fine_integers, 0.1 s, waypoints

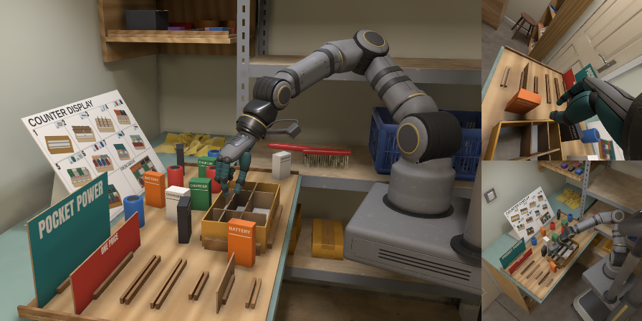R 380 288 149, 2 8 -100, 33 94 8, 7, tips 12 25 105, 13 53 106, 6 37 62. Base. Camera 5 933 461, 46 -83 -32, -87 -48 1
38029,28791,14871,5299,30886,1333,734,1249,2502,10472,1285,5324,10572,571,3669,6159,0,0,0

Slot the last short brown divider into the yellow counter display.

35227,34330,13402,12200,28618,1143,757,1316,2503,10472,1268,5294,10574,569,3670,6172,33,-54,-1
